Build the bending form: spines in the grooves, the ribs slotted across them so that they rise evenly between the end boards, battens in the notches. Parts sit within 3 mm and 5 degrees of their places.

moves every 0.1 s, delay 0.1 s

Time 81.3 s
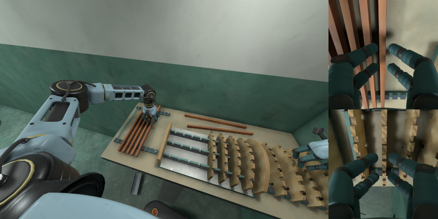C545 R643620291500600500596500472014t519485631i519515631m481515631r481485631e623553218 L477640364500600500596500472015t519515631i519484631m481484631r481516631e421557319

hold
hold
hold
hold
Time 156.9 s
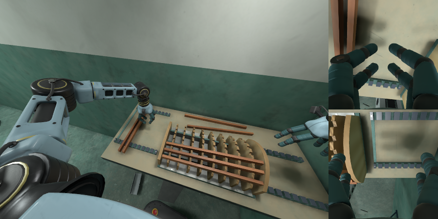C545 R630599301500600500596500473111t519434631i519566631m481566631r481434631e620542224 L468636363503600497599497490016t519516631i519484631m481484631r481516631e413555315

L470514521503515502500
L478510515502511502500
L487505508
hold
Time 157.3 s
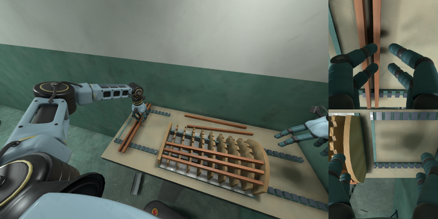C545 R630599301500600500596500473111t519434631i519566631m481566631r481434631e620542224 L459640370501600499596499474016t519516631i519484631m481484631r481516631e413557315

L498500500501502500500
hold
hold
hold
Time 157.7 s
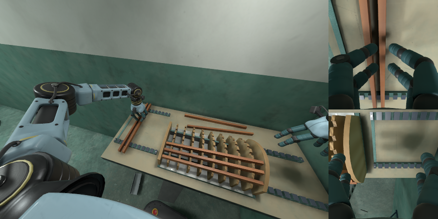C545 R630599301500600500596500473111t519434631i519566631m481566631r481434631e620542224 L458641370500600500596500472016t519516631i519484631m481484631r481516631e413557315

L499506499500499500500
L499512499
L499516499
L499516499
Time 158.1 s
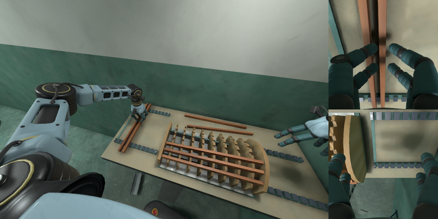C545 R630599301500600500596500473111t519434631i519566631m481566631r481434631e620542224 L458643370500600499596500472016t519516631i519484631m481484631r481516631e413557315

L500513499
L500509498t500495500i500505500m500504500r500495500
L499505499
L498502499t500495500i500499501m500503501r500495500
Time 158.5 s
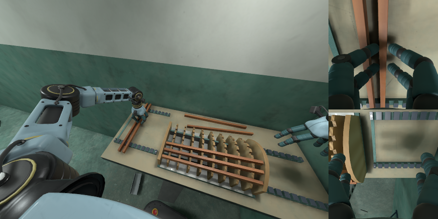C545 R630599301500600500596500473111t519434631i519566631m481566631r481434631e620542224 L458647370500600500596500472011t519514631i519487631m481487630r481514631e414559316

L498500500t500499499i500501500m500499500r500498499
L499498500t500490495i500514494m500513494r500485493
L499493500t500482491i500526486m500525486r500473485
L499486499t500477487i500533478m500533479r500466478
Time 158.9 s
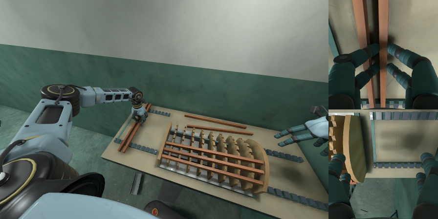C545 R630599301500600500596500473111t519434631i519566631m481566631r481434631e620542224 L457647370500600500596500472007t519512630i519488631m481488630r481512631e414559316

L502473498500499500500r500468479
L507462496500497500500e495485498
L518453492500492500500t500479489e499482499
L529449489500486499500e504479502
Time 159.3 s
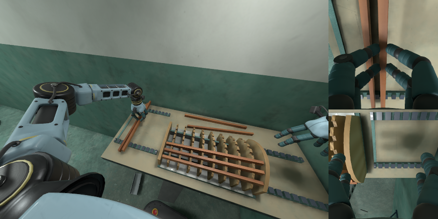C545 R630599301500600500596500473111t519434631i519566631m481566631r481434631e621542224 L459638370500600500597500474005t519510630i519489630m481489630r481511630e413557315

L539453485500481499500e511483506
L546460483500478499500
L549469482499477499500
L550475481499477499500
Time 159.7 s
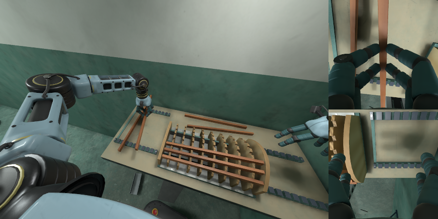C545 R630598301500600500596500473111t519434631i519566631m481566631r481434631e620542224 L471623366501600500600499495005t519510630i519489630m481489630r481511630e414550316

L550480482499476499500
L550484481499476499500
L551487481499476499500
L551489481499476499500
